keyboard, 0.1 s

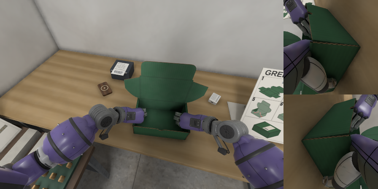R 200 549 312, 9 76 64, -99 0 14, 23, tips 15 28 124, 21 66 125, 4 66 126, -13 67 122. L -22 549 340, 7 76 65, -99 1 11, 5, tips 12 -37 123, 20 -56 124, 4 -57 124, -12 -57 122. Base. Camera 574, 0 76 65, 100 0 0

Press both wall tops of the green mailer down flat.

R> f1 x1 L> a1 f1 w1 x5 thumb -2 7 2 index 0 -3 1 ring 0 -1 1
